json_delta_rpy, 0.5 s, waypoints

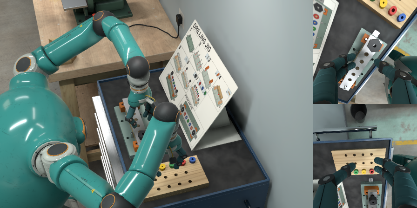R 372 -334 131, 1 0 -100, -100 9 -1, 43, tips 0 -31 146, 12 30 147, -12 30 147. L 373 -94 120, 0 0 -100, -92 -38 0, 42, tips 0 30 146, 12 -29 146, -12 -29 146. Base. Camera 9 -1226 1313, 25 68 -69, 93 -36 -2

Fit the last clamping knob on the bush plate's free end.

{"right": {"position": {"x": 0.2, "y": 0.1, "z": 0.3}, "thumb": {"thumb_x": 0.0, "thumb_y": 0.1, "thumb_z": 0.3}, "index": {"index_x": 0.0, "index_y": 0.0, "index_z": 0.1}, "middle": {"middle_x": 0.0, "middle_y": 0.0, "middle_z": 0.1}}, "left": {"position": {"x": 18.6, "y": 82.5, "z": -11.6}, "rotation": {"roll": 0.0, "pitch": 0.3, "yaw": 39.3}, "thumb": {"thumb_x": 0.0, "thumb_y": -0.3, "thumb_z": -0.1}, "index": {"index_x": 0.0, "index_y": 0.0, "index_z": -0.1}, "middle": {"middle_x": 0.0, "middle_y": -0.1, "middle_z": -0.1}}, "base": {"forward": -0.1, "left": 0.2, "turn_left": 0.0}}
